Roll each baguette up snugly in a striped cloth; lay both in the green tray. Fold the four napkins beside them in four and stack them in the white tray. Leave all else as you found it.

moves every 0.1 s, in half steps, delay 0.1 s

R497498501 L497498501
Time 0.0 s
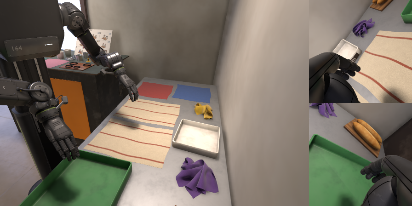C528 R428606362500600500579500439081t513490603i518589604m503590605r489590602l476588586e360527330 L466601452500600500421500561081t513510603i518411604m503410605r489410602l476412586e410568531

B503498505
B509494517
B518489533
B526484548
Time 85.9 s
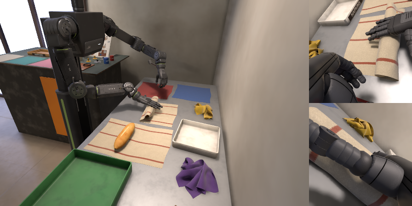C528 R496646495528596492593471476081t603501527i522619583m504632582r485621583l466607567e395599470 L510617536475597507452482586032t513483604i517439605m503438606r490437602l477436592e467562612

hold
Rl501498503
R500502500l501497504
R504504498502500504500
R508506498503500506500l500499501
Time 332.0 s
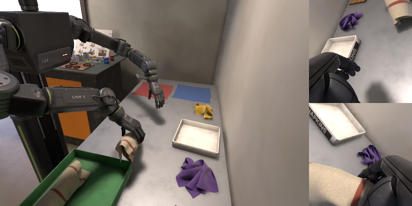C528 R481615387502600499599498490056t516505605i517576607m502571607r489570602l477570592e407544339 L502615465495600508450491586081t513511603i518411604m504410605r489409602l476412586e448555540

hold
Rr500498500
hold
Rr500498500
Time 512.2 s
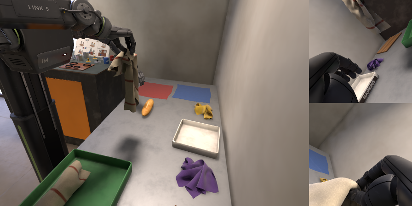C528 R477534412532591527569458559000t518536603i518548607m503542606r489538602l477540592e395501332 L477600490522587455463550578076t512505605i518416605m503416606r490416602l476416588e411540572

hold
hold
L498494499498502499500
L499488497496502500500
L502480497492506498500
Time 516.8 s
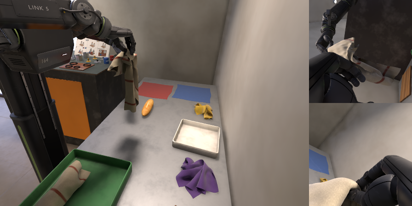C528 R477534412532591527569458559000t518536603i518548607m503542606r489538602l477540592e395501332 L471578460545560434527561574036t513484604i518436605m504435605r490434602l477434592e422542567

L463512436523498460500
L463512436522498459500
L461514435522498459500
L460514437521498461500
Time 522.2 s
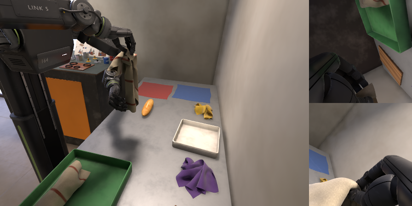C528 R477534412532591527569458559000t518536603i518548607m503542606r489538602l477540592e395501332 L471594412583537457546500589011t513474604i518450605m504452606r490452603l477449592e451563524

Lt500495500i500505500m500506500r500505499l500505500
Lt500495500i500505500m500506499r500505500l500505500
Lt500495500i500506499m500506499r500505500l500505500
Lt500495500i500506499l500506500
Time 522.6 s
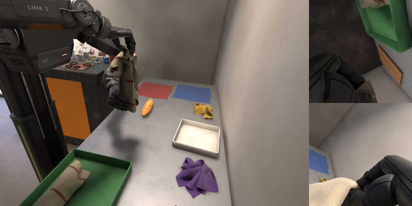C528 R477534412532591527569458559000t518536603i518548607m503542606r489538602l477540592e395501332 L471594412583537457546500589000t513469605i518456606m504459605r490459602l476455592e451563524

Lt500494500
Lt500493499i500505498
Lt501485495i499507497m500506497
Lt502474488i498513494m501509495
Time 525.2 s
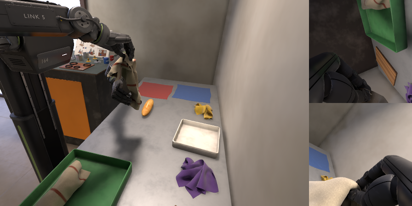C528 R476539407533591527569458559000t518536603i518548607m503542606r489538602l477540592e392504330 L474590419579547460545500589000t511466605i518459605m502460606r490462602l476460592e454555529

R484556456 L530450576519500534500
R485556459e472528484 L528448567518498536500
R487552462e477522489 L525444559517498538500e510350518
R488548470 L520444544517498538500e508342495
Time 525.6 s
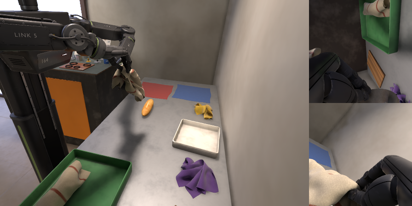C528 R474548400533591527569457559000t518536603i518548607m503542606r489538602l477540592e387510327 L478583431568565466545499589000t511463604i518461605m501460606r490462602l476460592e457535537

R490546473 L517446533514496539500
R492542479 L517448522514494539500e498348464
R493540484 L516448512513492538500m503511494e496382460
R494540487 L516448505513492538500e497436473
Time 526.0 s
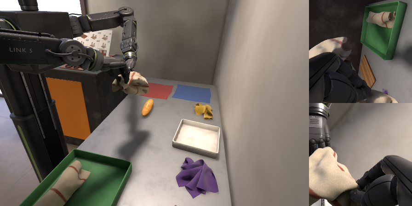C528 R473556396533591527569458558000t518536603i518548607m503542606r489538602l477540592e384513326 L481575437552581473544502590000t511463604i518461605m501459607r490462602l476460592e457510536

R494538490 L511450502513494538500e501484491
R494538490 L505452503512496539500e505510496
R494536490 L505452503511498541500
R494538490 L505452503511496541500
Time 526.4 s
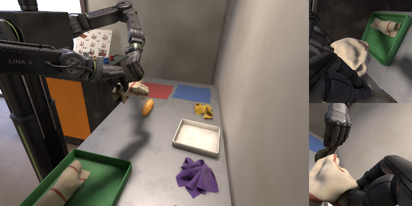C528 R472563393532591527569458559000t518536603i518548607m503542606r489538602l477540592e384515325 L483567438535592481540504592000t511463604i518460605m503459607r490462602l476460592e457503533

R494538490 L506452501510496538500
R494536490 L506456501511496537500
R494534490 L506458501509496536500
R493530491 L503464502510496531500
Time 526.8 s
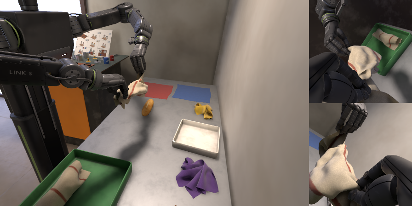C528 R472569391533591527569458559000t518536603i518548607m503542606r489538602l477540592e383518325 L483560438514598487537507593000t511463604i518461605m503459607r490461602l476460592e458504531

R495524492 L503470502508498526500
R496516495 L503478502505498519500
R497512498 L502484501504498514500
L501490503
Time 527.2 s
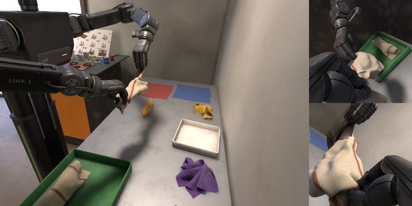C528 R471573390533591527569458559000t518536603i518548607m503542606r489538602l477540592e383520324 L484555438499600491535509593000t511463604i518461605m503459607r490461602l476460592e460504528

hold
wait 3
L497498501
R497498505 Le500494496
hold
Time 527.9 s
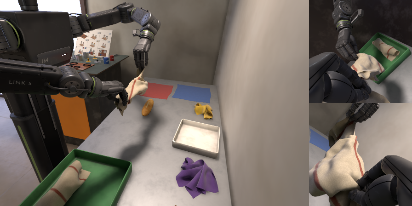C528 R471574390533591527569458559000t518536603i518548607m503542606r489538602l477540592e383521324 L484555438497600492534509594000t511463604i518461605m503459607r489460603l476460592e460504527

hold
hold
hold
Rt499525485i498477490m501491495r500503501l499502501
Rt496506496i499495497m500506499r499513502l497510502
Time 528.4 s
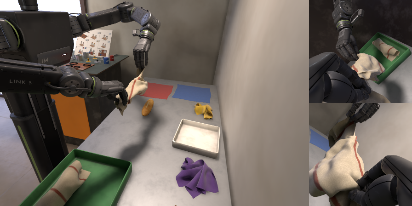C528 R471574390532591527569458559000t518536603i518548607m503542606r489538602l477540592e383520325 L484554438497600492534509594000t511463604i518461605m503459607r489460603l476460592e460503527

Rt494481501i500517500m499522500r499525502l498525501
Rt494472501i500522498m499526500r499527500l499527499
Rt496472501i500522498m499519499r501517498l502518498
Rt499485500i500511499m500510499r502508498l501510498
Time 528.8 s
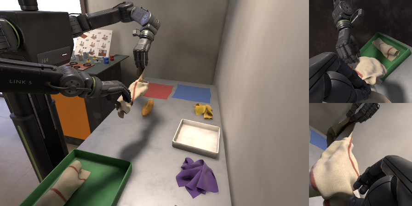C528 R471574390532591527569458559026t514522604i518561607m504561606r488561604l474562594e383520325 L484554438497600492534509594000t511463604i518461605m503459607r490461602l476460592e460503527

Rt500495500i500503500r501505499l502505499
hold
Rt500501500
hold
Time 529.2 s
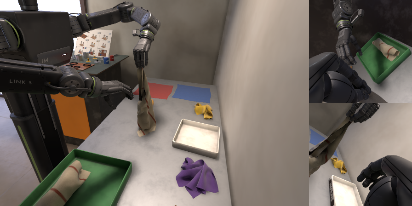C528 R471574390532591527569458559051t513507604i518571605m503570605r489570602l477573592e383520325 L484554438497600492534509594000t511463604i518461605m503459607r490461602l476460592e460503527

hold
hold
hold
hold
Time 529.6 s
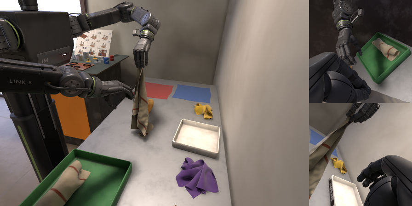C528 R471574390532591527569458559050t512508604i518571605m503570605r489571602l477573592e383520325 L484554438497600492534509594000t511463604i518461605m503459607r490461602l476460592e460503527

hold
hold
hold
hold
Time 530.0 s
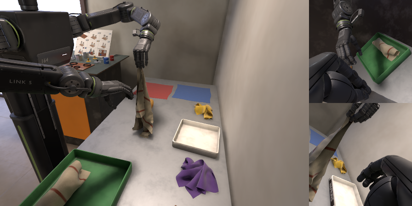C528 R471574390532591527569458559050t512508604i518571605m503570605r489571602l477573592e383520325 L484554438497600492534509594000t511463604i518461605m503459607r490461602l476460592e460503527

hold
R493502496501500498500 L497492501
R488506488505500496500 L498482499
R478512475507498492500 L497466498497500501500
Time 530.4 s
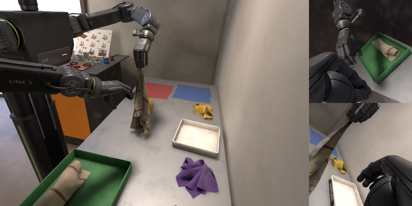C528 R471574390533591527569458559050t512508604i518571605m503570605r489571602l477573592e383521324 L484554438497600492534509594000t511463604i518461605m503459607r490461602l476460592e460503527

R468516460512498488500 L494450494496500502500
R456522444514496485500 L493434491495500501500
R450526431516496481500 L493422489494500503500e494472490
R451526429517496480500 L494422490494500503500e496478491
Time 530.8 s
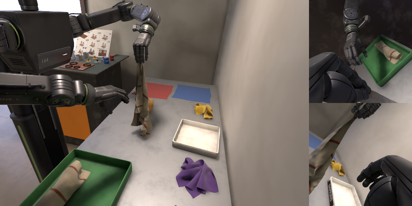C528 R467577384537587533566451557050t512508604i518571605m503570605r489571602l477573592e373530323 L484547437497599490534510594000t511463604i518461605m503459607r490461602l476460592e459501527

R457522435517498480500 L496430491e499488490
R464520444516498481500 L497438494495500501500e502498492
R466520447513498482500 L497442494495500501500e501494491
R463520448512496484500 L497442494495500501500
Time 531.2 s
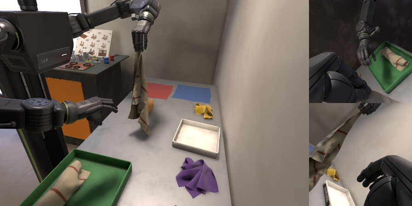C528 R460580373545579541559439553050t512508604i518571605m503570605r489571602l477573592e360538323 L483535435495599487534514593000t511463604i518461605m503459607r490461602l476460592e459498526

R464520451511498486500 L496446495496500502500
R470516461509498489500 L495456497496500502500
R479512473506500494500 L495470497
R488506488504500498500
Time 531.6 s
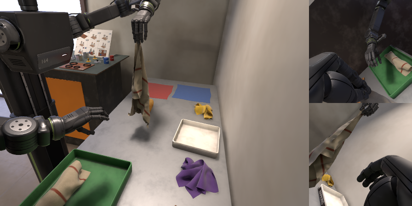C528 R455583365551572547552431550050t512508604i518571605m503570605r489571602l477573592e352545326 L483526434494599485533516593000t511463604i518461605m503459607r490461602l476460592e458496525

hold
hold
hold
hold
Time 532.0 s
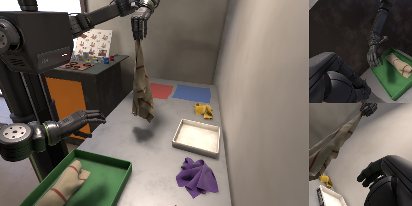C528 R454584363552571548552429548050t512508604i518571605m503570605r489571602l477573592e350547327 L483524433494599484533517593000t511463604i518461605m503459607r490461602l476460592e458496524

hold
hold
hold
hold
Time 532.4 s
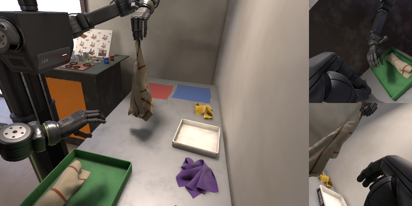C528 R453584363552571548552429548050t512508604i518571605m503570605r489571602l477573592e350547327 L482524433494599484533517593000t511463604i518461605m503459607r490461602l476460592e458496524

hold
hold
hold
hold
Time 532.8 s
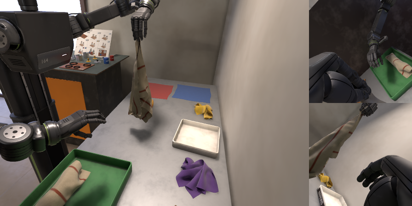C528 R454584363552571548552429548050t512508604i518571605m503570605r489571602l477573592e350547327 L483524433494599484533517593000t511463604i518461605m503459607r490461602l476460592e458496524

hold
hold
hold
hold
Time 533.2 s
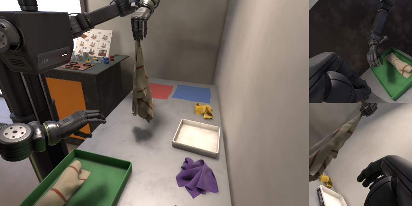C528 R454584363552571548552429548050t512508604i518571605m503570605r489571602l477573592e350547327 L482524433494599484533517593000t511463604i518461605m503459607r490461602l476460592e458496524

hold
hold
hold
hold
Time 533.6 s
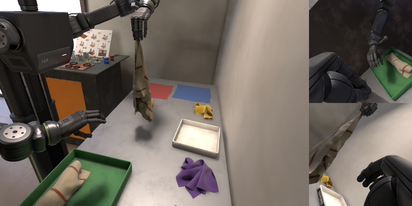C528 R454584363552571548552429548050t512508604i518571605m503570605r489571602l477573592e350547327 L482524433494599484533517593000t511463604i518461605m503459607r490461602l476460592e458496524

hold
hold
hold
hold
